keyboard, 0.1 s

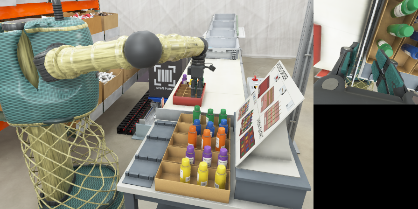R 192 461 1162, 0 100 1, -26 1 -96, 42. Base. Camera 631, -1 41 91, 100 2 0

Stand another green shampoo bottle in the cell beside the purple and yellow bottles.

> a2 f1 s15
